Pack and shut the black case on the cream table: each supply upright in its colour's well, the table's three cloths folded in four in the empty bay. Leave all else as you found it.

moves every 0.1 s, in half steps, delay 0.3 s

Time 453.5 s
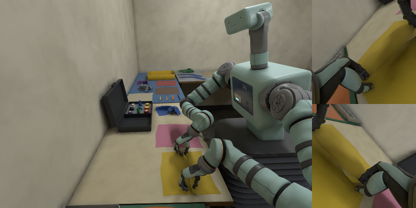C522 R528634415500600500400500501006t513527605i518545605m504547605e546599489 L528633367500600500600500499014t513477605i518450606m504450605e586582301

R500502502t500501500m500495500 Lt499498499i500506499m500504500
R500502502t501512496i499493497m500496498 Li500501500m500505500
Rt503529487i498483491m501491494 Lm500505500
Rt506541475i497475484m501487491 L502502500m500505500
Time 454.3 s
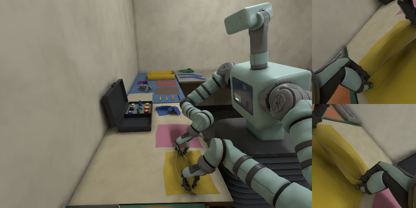C522 R528634415500600500400500501000t512530605i518542605m502540605e546599489 L527633367500600500600500499004t513476605i518457606m504460605e586582301

hold
hold
hold
R502504504 Lt505460476i497526483m501513492
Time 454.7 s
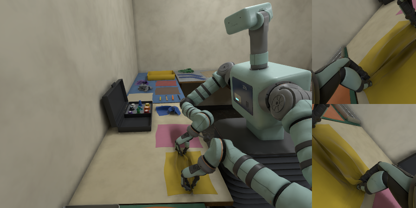C522 R528634415500600500400500501000t512532604i518542605m503540605e547599489 L528633367500600500600500499000t514471604i517460605m503460604e586582301

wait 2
R500494504 L500496500
R500484504 L500486502
R500468504t507540474 L498468502
R500450504 L500450502m501514492
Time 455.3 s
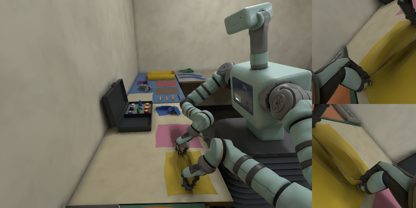C522 R528633415500600500400500501000t512532604i518542605m503540605e547599489 L528633367500600500600500499000t514471604i518459605m503460604e586582301

R502442504 L500442504
R500442506e488482494 L496442504
R494446508e482474497 L490446508
R486448509e472460503 L484448509m501514491
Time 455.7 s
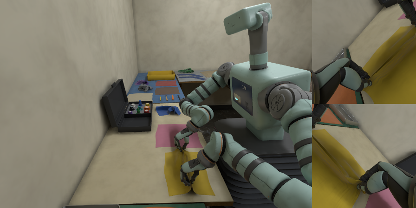C522 R527626416500600500400500501000t512532604i518542605m503540605e546599489 L527626367500600500600500499000t514471604i518459605m504460605e585579300

R479450513e464446511 L477450513
R475452515e463438517 L473452515
R471454517e469438521 L473456515
R471456517e475440521 L473456515t505460475
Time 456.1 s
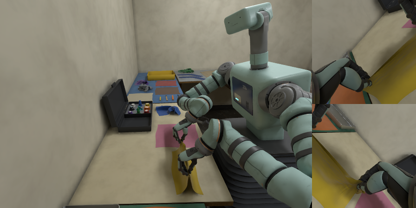C522 R525614417500600500400500501000t512532604i518542605m503540605e542593488 L524614368500600500600500499000t514471604i518459605m504460605e579573300

R475460515e479448519 L475460515
R479464513e487464514 L479466513
R486474509 L486476509
R492482508 L492484506
